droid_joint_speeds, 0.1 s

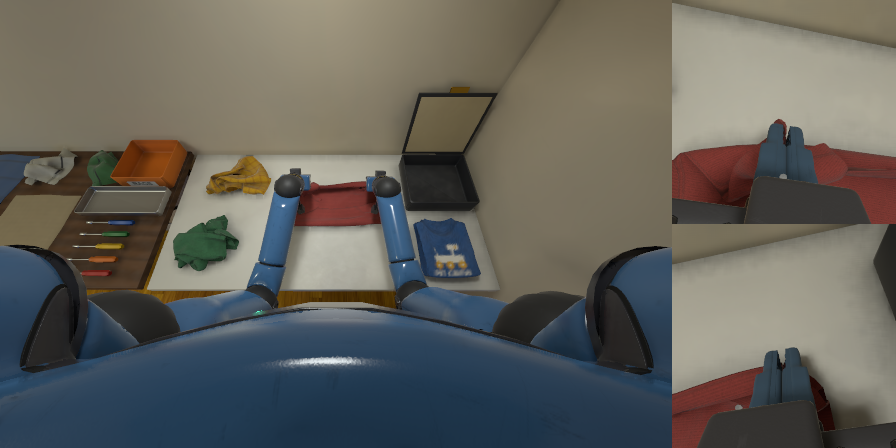R joints -9 10 94 -7 -59 10, 650 -154 51, 71 0 -71, -1 -100 0, 5. L joints -12 8 102 -9 -66 12, 630 136 86, 71 0 -71, 0 -100 0, 4. Torso joints 637. Base. Head 0 63. Camera 93 0 763, 46 0 -89, 0 -100 0

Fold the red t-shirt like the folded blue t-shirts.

[-0.02, -0.09, 0.08, -0.02, 0.00, 0.03, 0.93, -0.03, -0.19, 0.08, -0.03, 0.10, 0.05, 0.93, 0.000, 0.000, 0.000, 0.00, 0.00, 0.00]
